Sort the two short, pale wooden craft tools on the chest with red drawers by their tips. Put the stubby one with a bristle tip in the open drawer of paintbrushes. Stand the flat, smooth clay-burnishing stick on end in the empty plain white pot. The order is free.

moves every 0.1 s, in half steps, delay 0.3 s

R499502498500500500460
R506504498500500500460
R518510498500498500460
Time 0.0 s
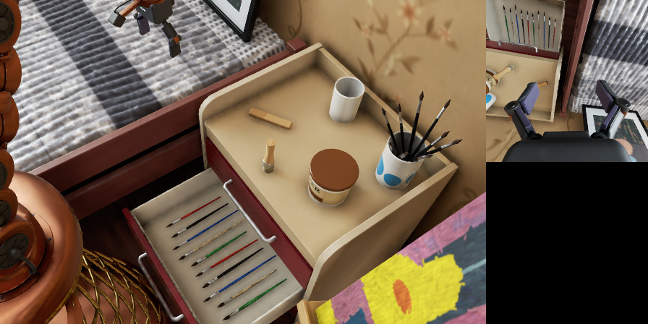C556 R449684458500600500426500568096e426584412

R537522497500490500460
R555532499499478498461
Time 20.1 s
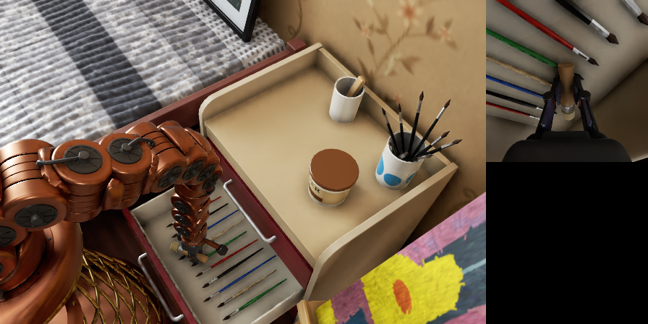C556 R464835391498600497463497407019e472711389

hold
hold
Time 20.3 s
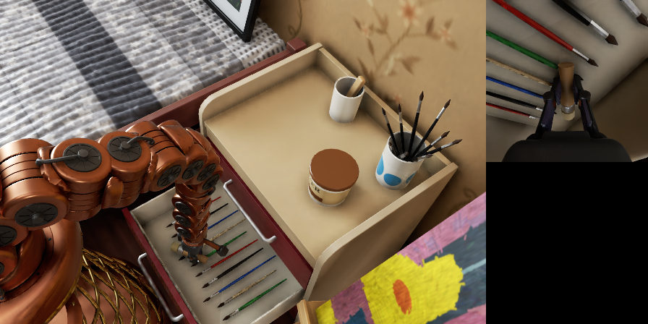C556 R465835391498600497463496407019e472711389

R494500495
R494500495500500500514
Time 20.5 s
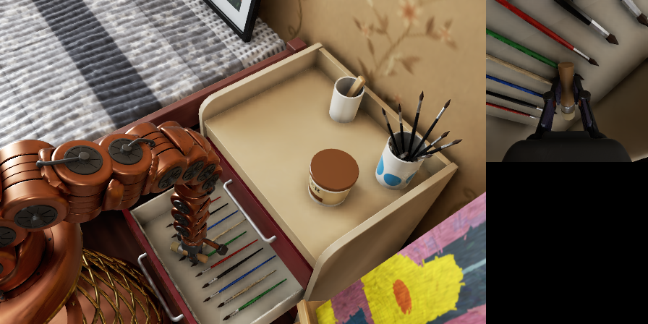C556 R464835392498600497463497407019e472711389

hold
hold
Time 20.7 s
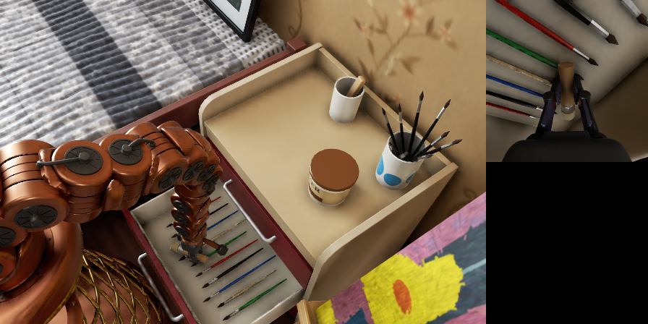C556 R464835391498600497463497407019e472711389

hold
hold
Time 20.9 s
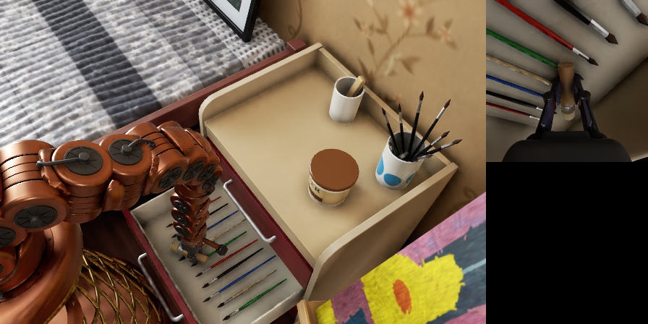C556 R464835391498600497463497407021e472711389

hold
hold
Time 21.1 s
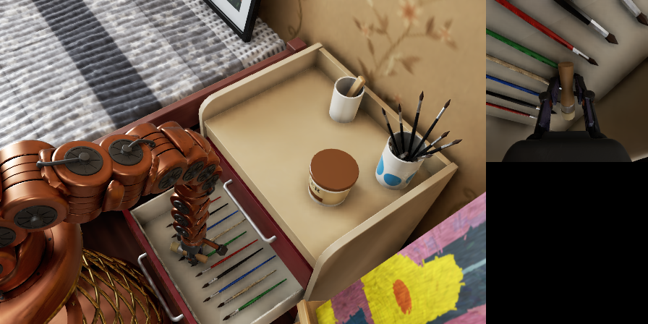C556 R464835391498600497463497407033e472711389

hold
R495490496
R495478496
R496458498
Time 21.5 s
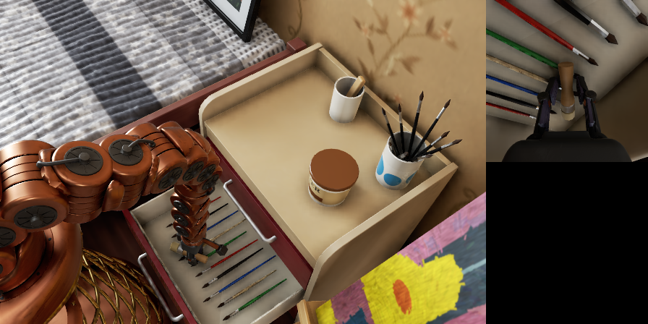C556 R464835391498600497463497407034e472711389

R498440501
R502418503
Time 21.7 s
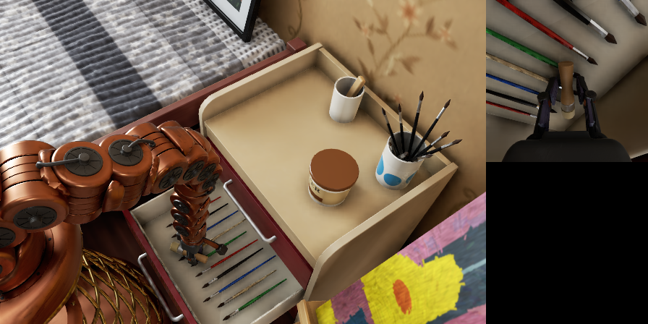C556 R464833391498600497463497407034e472710389

R501406502500500500540
R502400503500500500540
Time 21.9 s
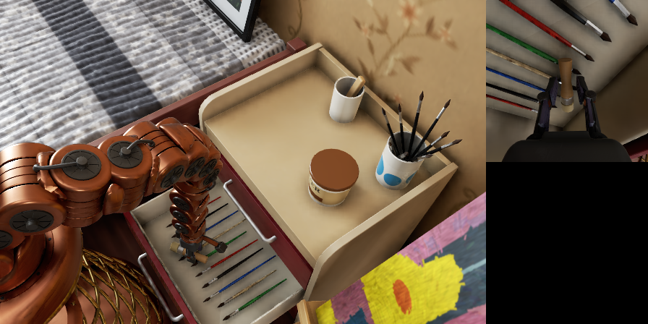C556 R464828392498600497463497407034e472707389

R502400506499500503540
R505408507499500503540
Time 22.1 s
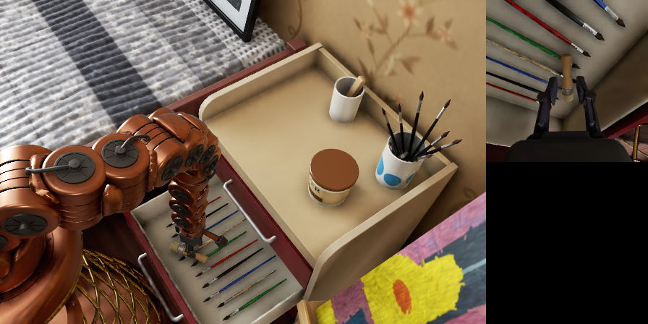C556 R464819392499600497463497407034e471698390

R505418511501500502540
R503440508501500502538
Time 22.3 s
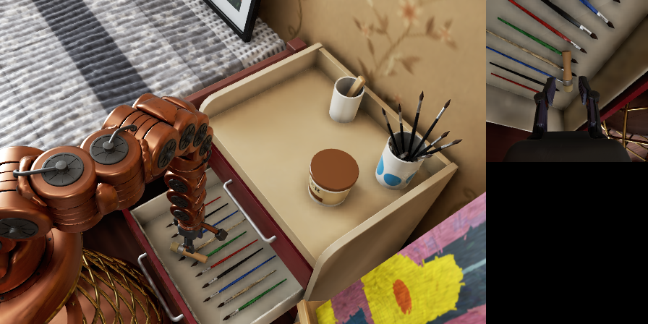C556 R465809392499600497463497407045e467687392

R501462504
R499480503
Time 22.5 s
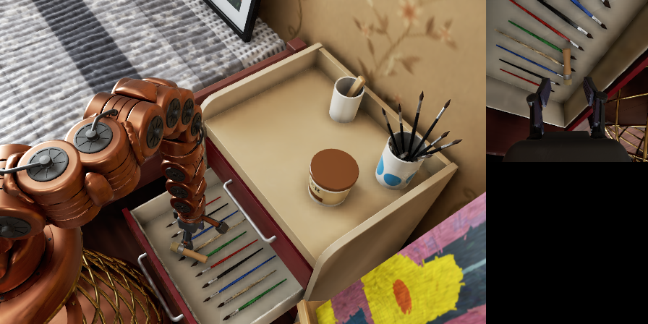C556 R466800392499600497463496407063e462678395

hold
hold
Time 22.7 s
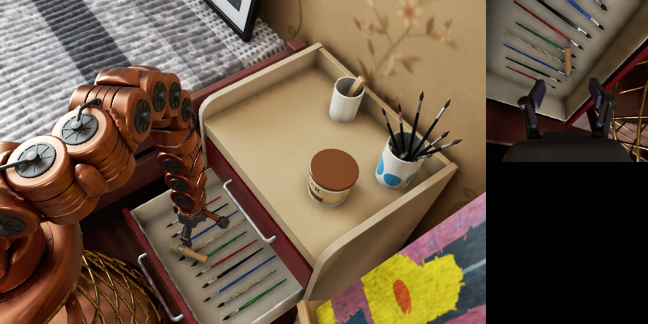C556 R466795393499600497463496407080e458672397

hold
hold
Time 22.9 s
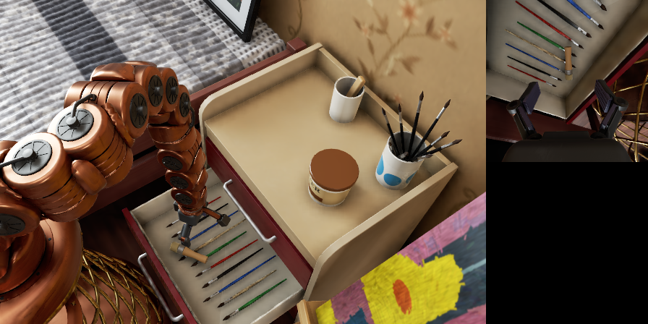C556 R466793393498600497463496407096e457670397

hold
hold
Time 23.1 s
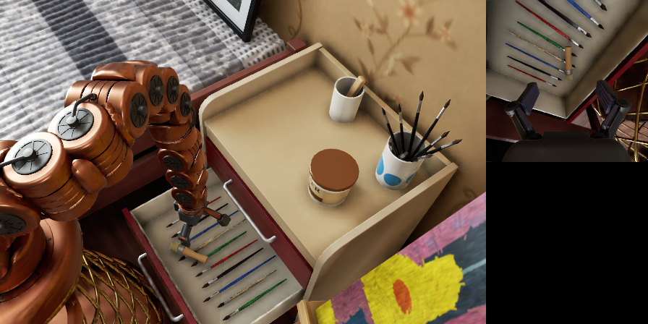C556 R466793394498600497463496407096e457670398

hold
hold
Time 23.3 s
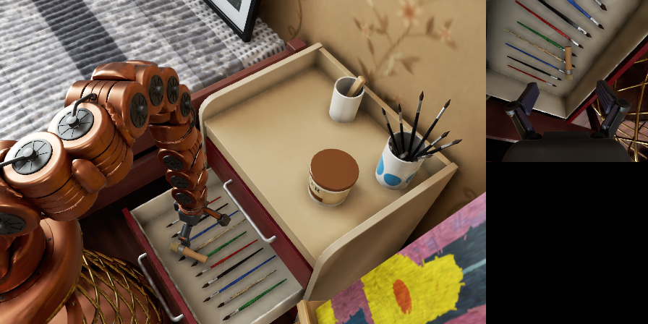C556 R466793394498600497463496407096e457670398

hold
hold
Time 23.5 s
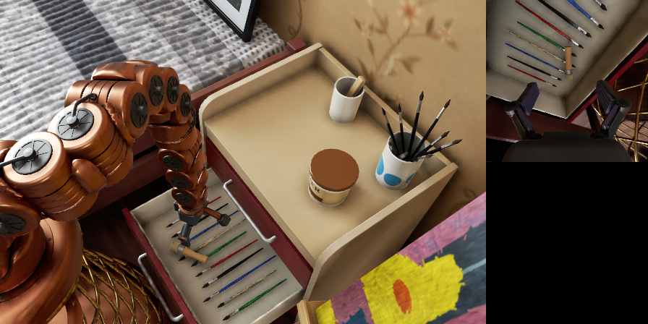C556 R466793394498600497463496407096e457670398

hold
hold
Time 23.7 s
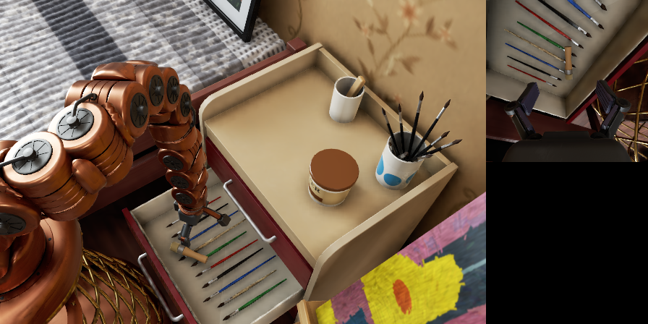C556 R466793394498600497463496407096e457670398

done
